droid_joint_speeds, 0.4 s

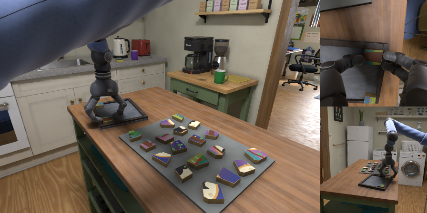R joints 114 8 -106 116 -67 17 31, 569 131 28, -2 1 -100, -97 22 2, 44, tips 0 -34 159, 15 32 160, -15 32 160. Torso joints 581. Base. Camera 259 -584 403, 60 70 -39, 76 -65 0

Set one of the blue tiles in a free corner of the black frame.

[0.02, 0.01, 0.02, 0.00, -0.01, 0.03, -0.01, 0.72, 0.000, 0.006, 0.000, 0.000, -0.008, 0.000, 0.000, -0.007, 0.000, 0.000, 0.000, 0.000, 0.000]
